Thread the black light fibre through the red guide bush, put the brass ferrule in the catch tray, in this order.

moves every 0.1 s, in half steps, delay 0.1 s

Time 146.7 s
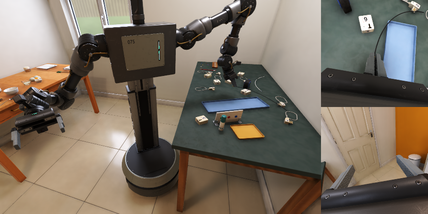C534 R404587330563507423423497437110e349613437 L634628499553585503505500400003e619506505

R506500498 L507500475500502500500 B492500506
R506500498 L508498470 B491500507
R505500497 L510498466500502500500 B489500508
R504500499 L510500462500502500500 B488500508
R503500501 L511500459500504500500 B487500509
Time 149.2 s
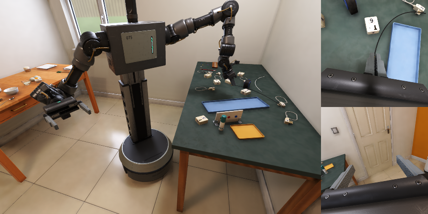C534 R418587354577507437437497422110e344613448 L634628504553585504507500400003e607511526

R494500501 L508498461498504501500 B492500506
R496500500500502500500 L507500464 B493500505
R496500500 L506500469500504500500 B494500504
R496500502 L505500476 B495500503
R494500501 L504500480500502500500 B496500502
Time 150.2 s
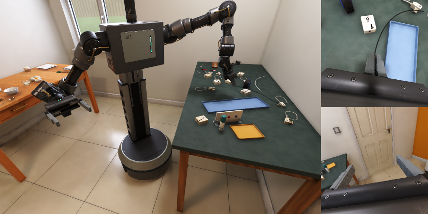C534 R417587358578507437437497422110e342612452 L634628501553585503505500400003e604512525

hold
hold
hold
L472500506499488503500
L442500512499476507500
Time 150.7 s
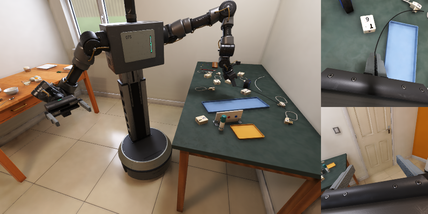C534 R417587358578507437437497422110e342612452 L634628500553585503506500400003e604512524

L417500515498468510500
L407500513498464510500e492500453
L397500510500464509500e492508447
L391502506499464507500e492516442
L389502501499464507500e492522438
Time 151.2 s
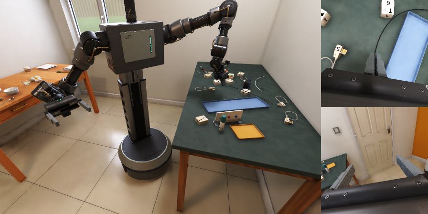C534 R417587358578507437437497422110e342612452 L613628503544588515532499405003e602511515

L393500495499466507500e490526437
L405500494498470505500e484520435
L423502495498478505500e481516443
L457502497499486503500
L482500499
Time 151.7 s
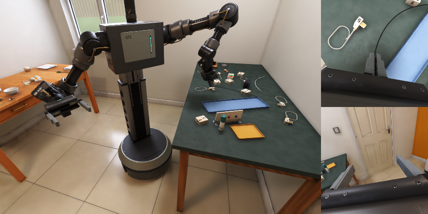C534 R417587358578507437437497422110e342612452 L590628502536590523554499416003e599516500

hold
hold
hold
hold
L500502500
R500508500e500508500 L500510500e500510500
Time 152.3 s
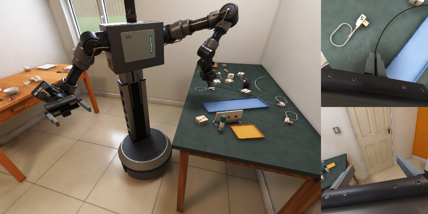C534 R417587358578507437437497422110e342612452 L589628502536591523555500417003e598516498

R500524500e500524500 L500524500e500524500
R500542500e501542502 L500542500e500540500
R500554500e502550504 L500554500e501554497
R500558500e504552505 L500558500e501558497
R500554500e503550503 L500554500e501554497
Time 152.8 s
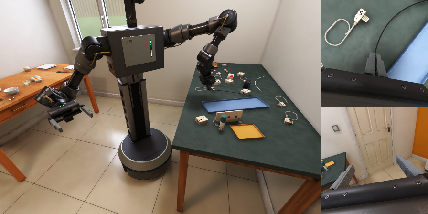C534 R417596358578507437437497422110e342619452 L589637502535591523555500417003e598523497

R501546502e500548500 L500546500e500546500
R501546502e500546500 L501546502e501544502
R500542500e499544498 L500542500e499542503
R500532500e495538493 L500530500e499532507
L500514500e497516503
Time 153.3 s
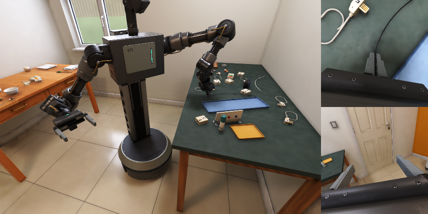C534 R417608358578507437437497422110e342631453 L589649502535591523555500417004e598535497

hold
hold
hold
hold
L500500500500500500525
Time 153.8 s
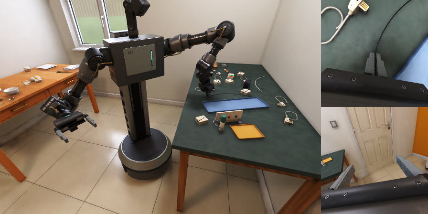C534 R417608358578507437437497422110e342634452 L589649502536590523555500417003e598537498

hold
hold
hold
hold
hold
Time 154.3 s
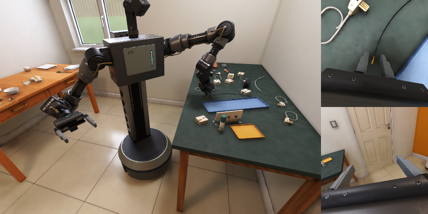C534 R417609358578507437437497422110e342634452 L589649502536590523555500417028e598537498

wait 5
L501500502
hold
hold
hold
L501486502
L505474502502506504500
L512468503505534517500
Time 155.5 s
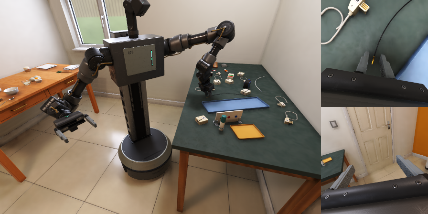C534 R417609358578507437437497422110e342634452 L590649502536590523555500417028e598536498

L517470503511564535500
R501498502 L519476505512584543500
L521480502510594543500
L518484501504596540500
L515484500501596537500
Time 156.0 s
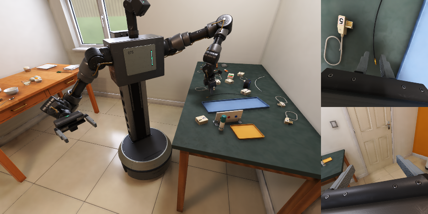C534 R417608359578507437437497422110e342634452 L593642503521596516506515401028e603530526

L513488501497596534500e504528612
L514490502493598534500
L512494503490598531500
L511496504484598529500
L511496504480598524500
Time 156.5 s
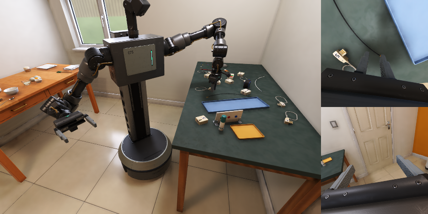C534 R417608358578507437437497422110e342633452 L597639504499600503430502428028e603537552

L509494505476596524500
L510494507472596521500
L510496509467596519500e492544547
L509496511461596515500
L509496511458594514500
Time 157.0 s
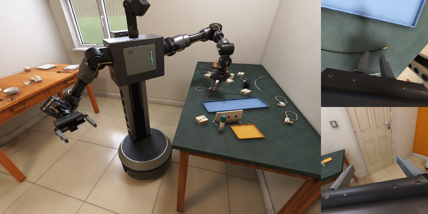C534 R417608358578507437437497422110e342633452 L599638505478597491403478503028e601545566

L510496513455592511500
L510496513451590508500
L511498515446588506500
L511498515448580506500
L509498511464552503500
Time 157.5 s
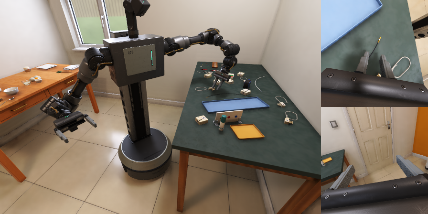C534 R417609358578507437437497422110e342634452 L602637508458588479436487576028e600553572

L503498507483524501500
L500498500
hold
hold
hold
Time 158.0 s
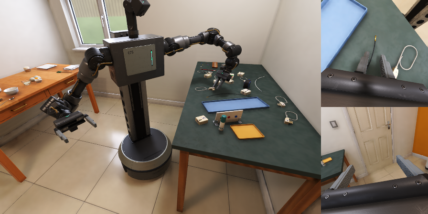C534 R417608358578507437437497422110e342634452 L603637509451584476456501590028e600553572

L494516496
L488534492
L483548492
L484550489
L487546490
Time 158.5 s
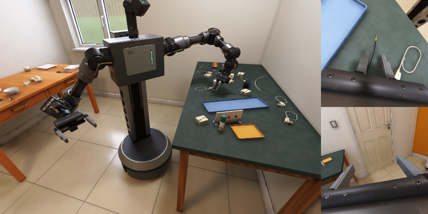C534 R417608358578507437437497422110e342634452 L601642508451584476456500590028e601553570

L492538492
L496528495
L497520499
L497512499
hold
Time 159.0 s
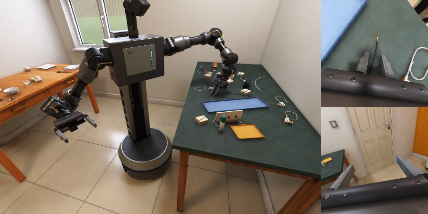C534 R417608358578507437437497422110e342633452 L599650507451584476456500590029e602553566

hold
L500506500500500500500
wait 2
L500504500500500500477
hold
L500502500
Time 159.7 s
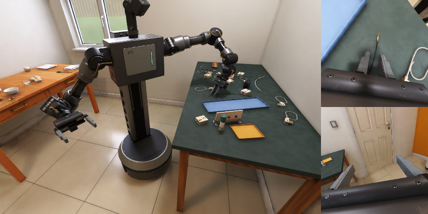C534 R416609358578507437437497422110e342634452 L599650507451584476456500590018e603553565

hold
hold
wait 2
L499474498500488500500e486530541
L499446492498476501500e472578576
L498420481498468501500e464614577
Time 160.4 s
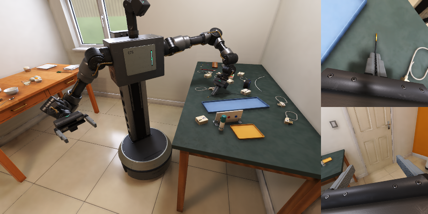C534 R417609358578507437437497422110e341634452 L599649507452584475454500589003e602554568

L497414473498462501500e471594554
L494428446498460501500e487544521
L488452424501458502500e500492500
L486474404499458503500
L487494401498460501500
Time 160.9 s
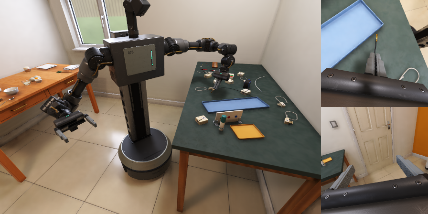C534 R417608358578507437437497422110e342633452 L598633497462583460429501571003e597570579

L489508400496460502500
L488514398496458502500e526410430
L486518399496456502500
L488518398496456500500
L490518399496458500500
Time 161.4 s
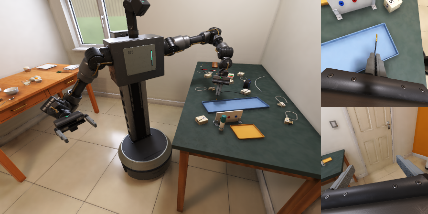C534 R417609358578507437437497422110e342634452 L595634473477583449410501543003e602550565

L493520400496458502500
L496522408496462502500
L503522418496464502500e506482390
L507520436497472499500e501484408
L507514456497480499500e497486429
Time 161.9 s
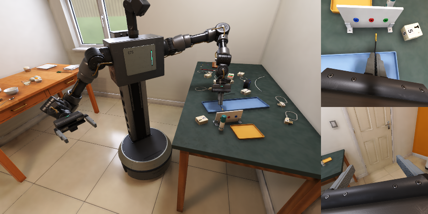C534 R417609358578507437437497422110e342633452 L594639450494582443401500511003e607543538

L503508477
hold
hold
hold
hold
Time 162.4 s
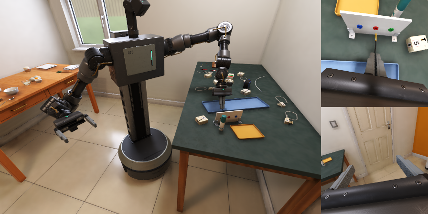C534 R417608358578507437437497422110e342633452 L595641444499581441400501502003e606541529

L501502493
L503502488
L503502483
L502500484
L501500487
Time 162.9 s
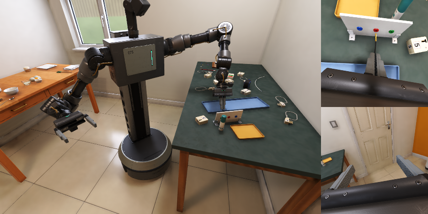C534 R417608358578507437437497422110e342633452 L595641442499581441400501502003e606541527

L501500488
L502500490
L502500486
L502500479
L503500472
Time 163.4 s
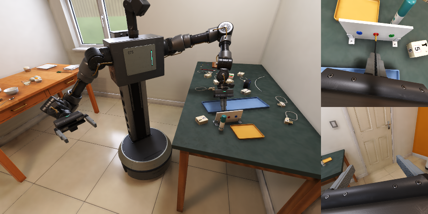C534 R417608358578507437437497422110e342633452 L596641439499581441400501502003e606541524

L504498463
L506498458
L504498459
L503500466
L502498475
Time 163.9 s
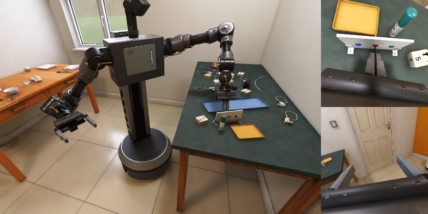C534 R417609358578507437437497422110e342633452 L597641431499581441400501502003e604540515

L502498484
hold
hold
hold
L500500500500498500521
hold
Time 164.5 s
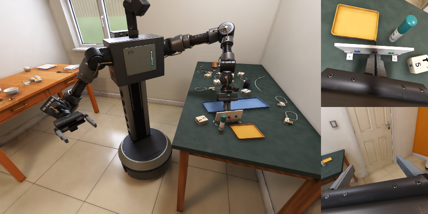C534 R417608358578507437437497422110e342633452 L597641427499581441400501502003e604540512

L500498500500500500500
hold
hold
hold
hold
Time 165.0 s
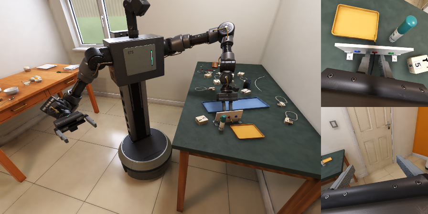C534 R417608358578507437437497422110e342633452 L597641427499581441400501502024e604540512

hold
hold
L500478504503494501500
L500452509505490502500
L499432512507486501500
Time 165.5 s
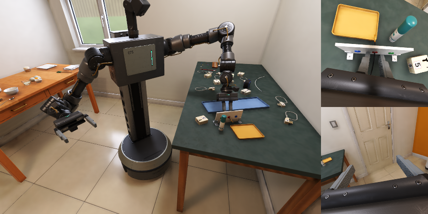C534 R417609358578507437437497422110e342633452 L597640427500581442400500501024e604539512

L500430509509484500500
L501438488509484500500
L504452463509484500500
L505474447509484500500
L504490446507486501500
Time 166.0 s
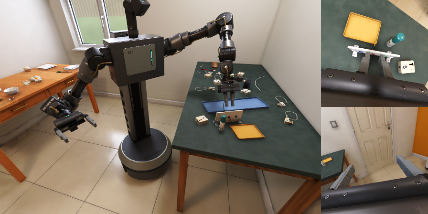C534 R417608358578507437437497422110e342633452 L597625426506585447401500488024e599526511

L504498463504492500500
hold
hold
hold
hold
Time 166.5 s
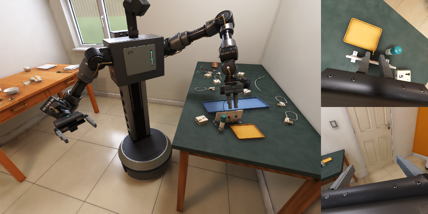C534 R417608358578507437437497422110e342633452 L598624419509587451402500482024e595525502

L500500500
R497500499 L502500504 B500500498
R495500502 L502500505500498500500 B500500496
R490500502500502500500 L503500507 B500500493
R488500503 L506500508500498500500 B500500491
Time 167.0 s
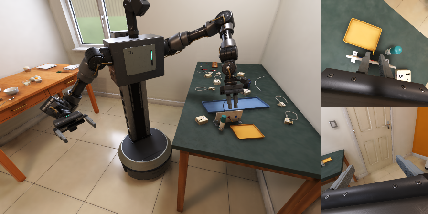C534 R416608358577507437437497422110e341633453 L598624419509587451402500482024e596525502

R488500503500502500500 L508500514500498500500 B500500488
R488500503500502500500 L513500518500496500500 B500500487
R488500503 L516500524500496500500 B500500485
R488498503500502500500 L518500529500494500500 B500500483
R490498503500502500500 L521500532500494500500 B500500481
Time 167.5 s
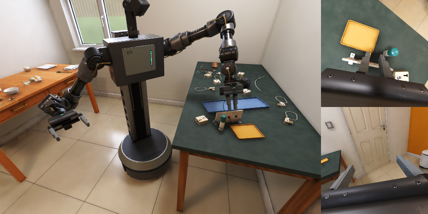C534 R406609361573507432432497426110e338633460 L596624416508586450401500484024e596525499

R490500503500502500500 L523500535500492500500 B500500480
R492500502500502500500 L526500540500492500500 B500500479
R495500503 L529500544500492500500 B500500478
R495500503500502500500 L531498547500492500500e519508549 B500500477
R495500503 L533500548500490500500 B500500477
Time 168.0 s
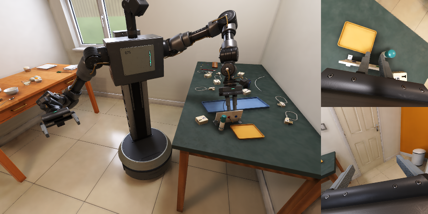C534 R393608365567507426426497433110e334633470 L594624414507586450401500485024e598525497

L533500550500490500500 B500500476
R497500502 L535500551500490500500 B500500475
L535500551500490500500 B500500476
L535500554502490499500 B500500476
L536500556503490500500 B500500476
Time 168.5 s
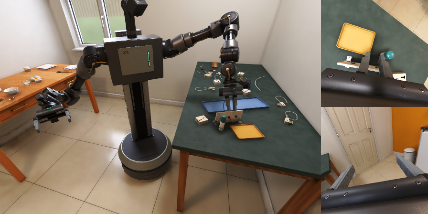C534 R378609371560507420420497440110e330633482 L594624412507586450401500486024e601526496

L535500554500490500500 B500500477
R502498499 L536502553500488500500 B500500478
R503498497 L536500551500490500500 B500500479
R505500496 L534500550500490500500 B500500480
R505500496 L531500548500490500500 B500500482
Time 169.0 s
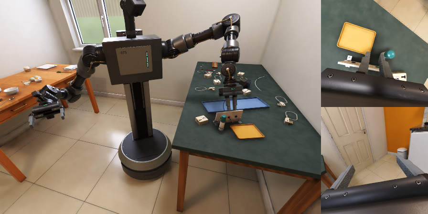C534 R367608378553507415415497447110e328633491 L594624413507586450401500486024e604529498

R506500498 L529500544500490500500 B500500483
R507500496500498500500 L529500541500492500500 B500500485
R507500496 L527502538501492499500 B500500486
R509500495500498500500 L523500533501494499500 B500500489
R509500494500498500500 L521500530500494500500 B500500491
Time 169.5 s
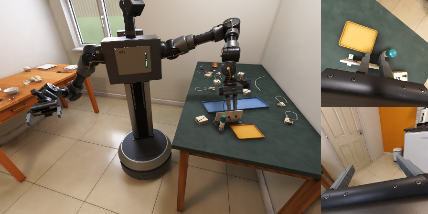C534 R360608382548507413413497451110e327633497 L595624415508586450401500485024e607534502

R510500493 L517500528500494500500 B500500493
R510498493500498500500 L514502523 B500500495
R510498493500498500500 L511500517
R510500493500498500500 L510500513501498501500
R508502494500498500500 L507500513501496501500
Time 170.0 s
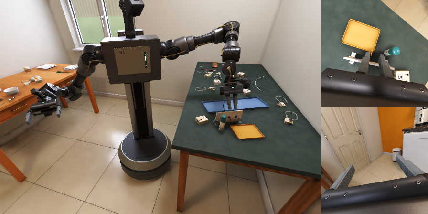C534 R359608382548507412412497452110e326633498 L597624417509586450401500483024e608539506

R507500496500498500500 Le503514508
L501500504
R501500499
hold
hold
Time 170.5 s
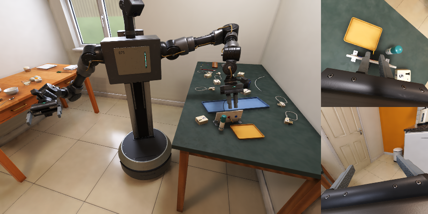C534 R361608381549507413413497451110e326633496 L598624419509587451402500482024e609541509

L500502500
L501518493
L501538484
L501556479500498500500
L501560476
L501558476
